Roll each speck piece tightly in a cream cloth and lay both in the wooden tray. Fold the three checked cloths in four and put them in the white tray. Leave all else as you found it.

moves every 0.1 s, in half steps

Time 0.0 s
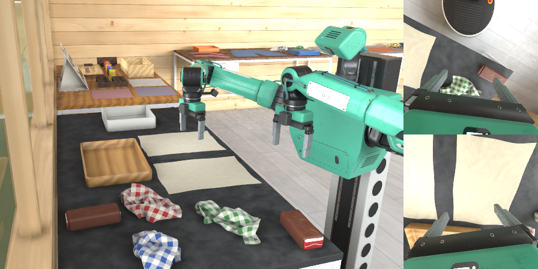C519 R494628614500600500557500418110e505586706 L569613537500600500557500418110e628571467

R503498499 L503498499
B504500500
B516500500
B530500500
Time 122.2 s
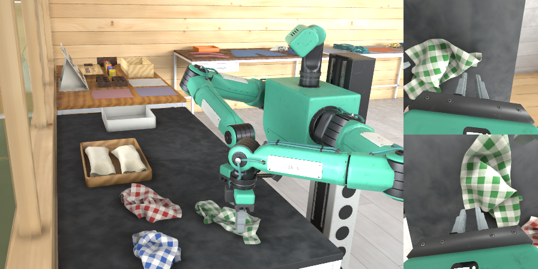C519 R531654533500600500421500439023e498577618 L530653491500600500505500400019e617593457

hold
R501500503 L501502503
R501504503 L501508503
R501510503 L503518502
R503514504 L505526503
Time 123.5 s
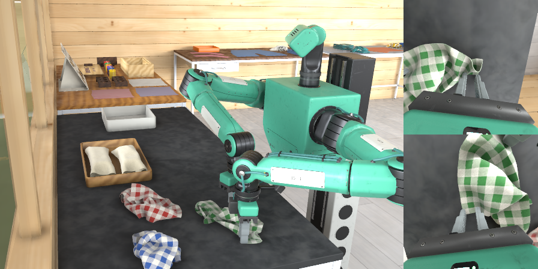C519 R531661533500600500421500439023e497581617 L533663492499600500505500400019e619596456

hold
hold
R498502499500500500490 L502504505500500500494
R495502497500500500490 L502502508498500499489
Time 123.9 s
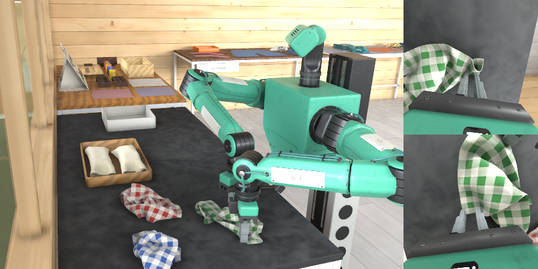C519 R531661533500600500421500439014e497581617 L533663493499600501505501400007e619596456

R493502496500500500490 L501502510
R493502496500500500493 L500502509500500500493
R495502497500500500493 L500502509
R497502498500500500495
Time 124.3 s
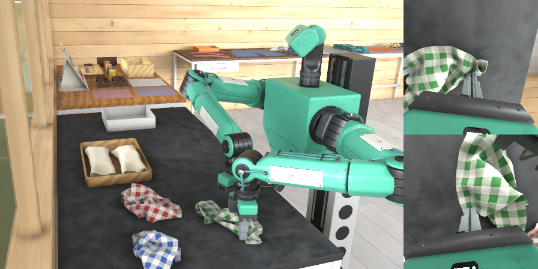C519 R529661532500600500421500439000e497581616 L533663494500600500505500400001e618596456

R496502500 L502502505
hold
hold
R501502503
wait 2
R501498503
R501496503
R501492503500498500500
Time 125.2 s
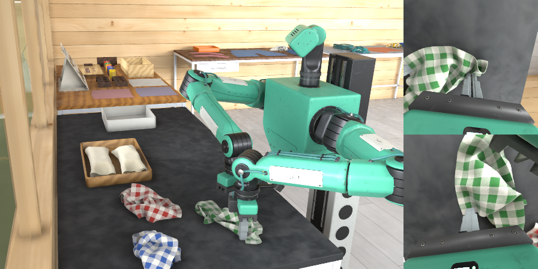C519 R529661532500600500421500439000e497582616 L533663494500600500505500400001e618596456

R502488501500496500522
R504488497500488500500
R506494494500482500526
R506498494500484500500
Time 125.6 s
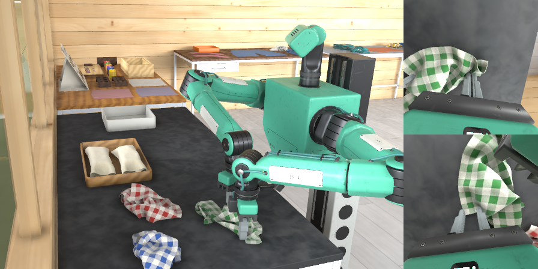C519 R530659531500600500426500433028e498581616 L533663494500600500505500400001e618596456

R505502496500490500500
R501506498
R500510500
R501508503
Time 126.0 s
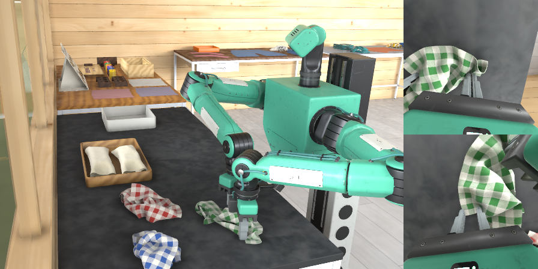C519 R530661530500600500429500430028e498583615 L533663494500600500505500400001e618596456

R501506503
hold
hold
R499504502500500500494
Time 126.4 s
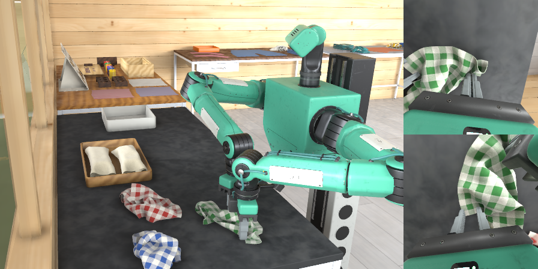C519 R530661530500600500429500430028e498583615 L533663494500600500505500400001e618596456

R498504499500500500490
R498504499
R498504499500500500497
R497504498
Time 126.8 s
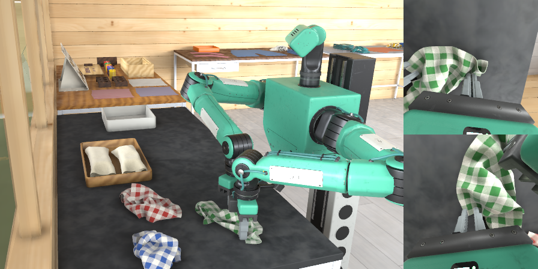C519 R529661530500600500429500430015e498583615 L533663494500600500505500400001e618596456

R497504498500500500495
R497504498
R497504498500500500497
hold
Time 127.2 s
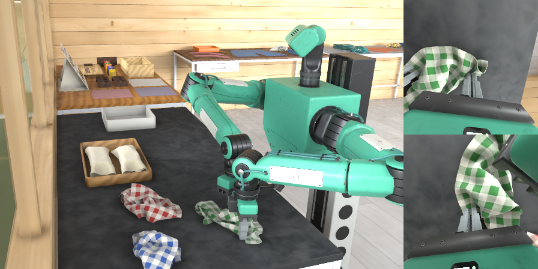C519 R528661529501600500429500430006e498584614 L533663494500600500505500400001e618596456

R498504499500500500497
R497504498
R497504498500500500507
hold
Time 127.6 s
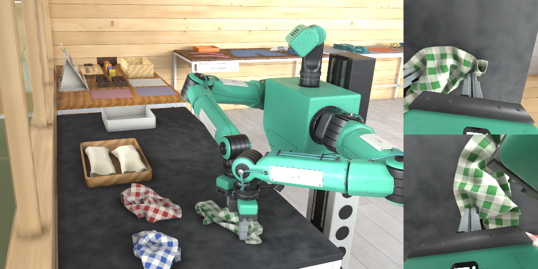C519 R528661528501600500429501430004e498584614 L533663494500600500505500400001e618596456

hold
R501504503499500502495
hold
R499504502
hold
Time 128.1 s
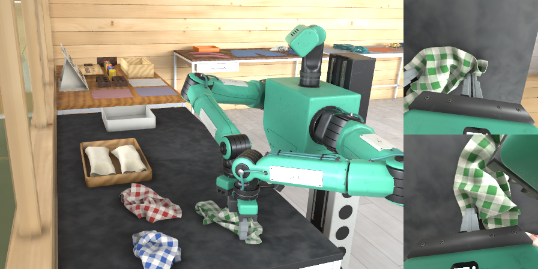C519 R528661528500600499429500430000e499584614 L533663494500600500505500400001e618596456

hold
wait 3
L501502503500500500510
L501502503500500500506
R501502503 L502500501500500500507
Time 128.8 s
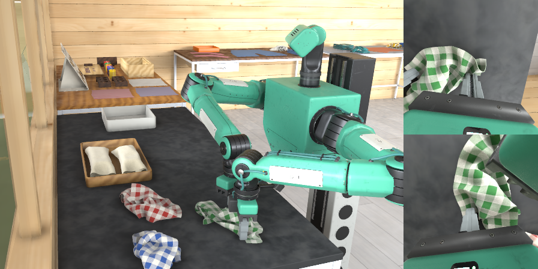C519 R528661528500600499429500430000e499584614 L533663495500600500505500400005e618596456

R501498503 L502498501
R501484503502500501510e505486498 L497486501500500500503
R502464505500500500507 L495468502
R502446508500500500511 L491448500
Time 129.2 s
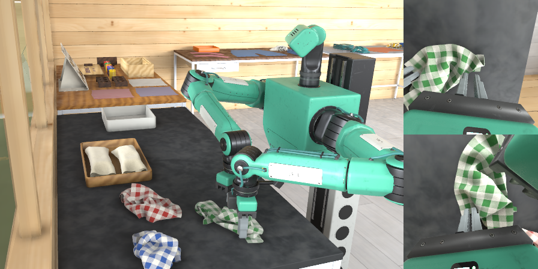C519 R528657528500600500429500430006e499581614 L533659494500600501505501400015e617595456

R503440511 L492434498
R498450508500494500507 L498436495498494499504
R489466499500484500500 L511450488498486499500
R479480493500474500505 L523462483500478500503
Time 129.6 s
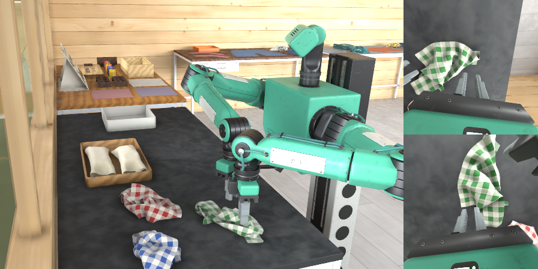C519 R526648529500600500434500425023e499577617 L533647492500600500511500401022e618593457

R476488489500466500500 L531470478500470500500
R475492488500462500504 L535474478500468500504
R475494488500462500500 L537480479500466500500
R473494487499464502503 L538482482500466500504
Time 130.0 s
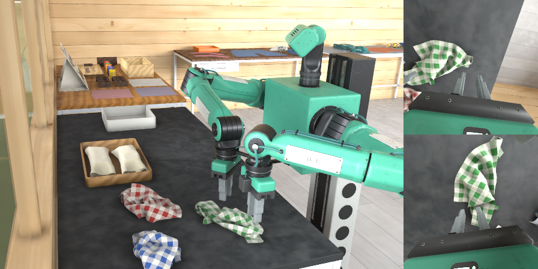C519 R521646526501600500456501410030e498579616 L540642487500600500534500406030e627596457

R473496487499464502500 L537484484500466500500
R474498485500462500500 L536486488500466500505
R475500484500462500500 L539488492501464498500
R476502482500462500504 L541488496500464500505
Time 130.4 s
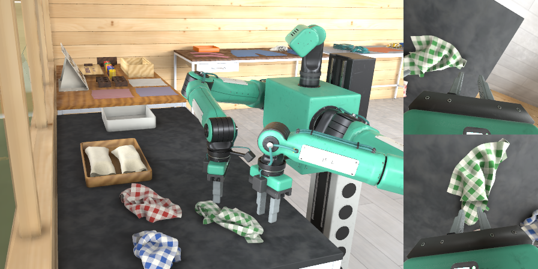C519 R515646522500600500482500402034e499582614 L548640484500600501557501418040e635599458

R477502480500462500500 L542488498498462499500
R478506478500464500500 L544490499500462500505
R476508477499464502500 L543492501501464498500
R479512477499464502500 L543492501500466500504
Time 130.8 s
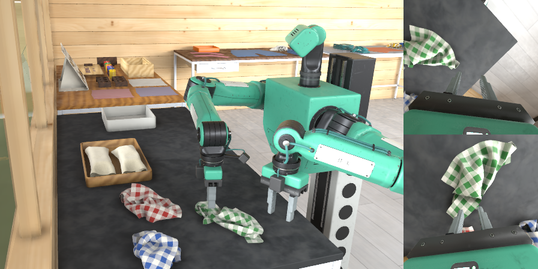C519 R510648517500600501509501400034e501586610 L556638484500600500577500436049e643603460

R480514478499466502500 L539492504500466500500
R485520485500476500503 L530494503500474500500
R492524493500488500500 L517496503
R497522501 L505498503501496498500
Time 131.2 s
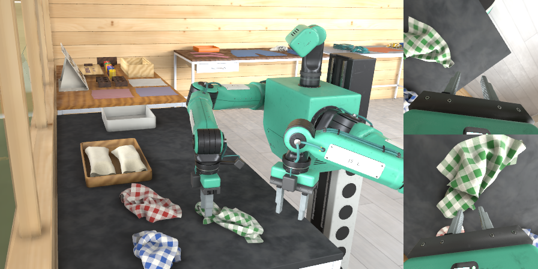C519 R507653514500600501524501403037e503590607 L562637484500600500585500448049e649605462

R502518501 L501498503
R502510501
hold
hold
hold
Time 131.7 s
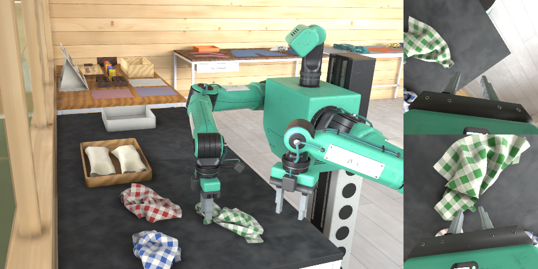C519 R507655514500600501523501403037e503592607 L561637484500600501586500448049e649605462

R501500503
R501504503498500499496
R501512503
R501518503
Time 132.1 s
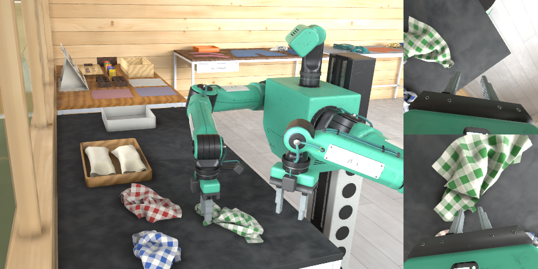C519 R507657514501600500523500403033e503592607 L561637484500600501586500448049e649605462

R502522501
R500520500500500500497
R500514500
R501508503
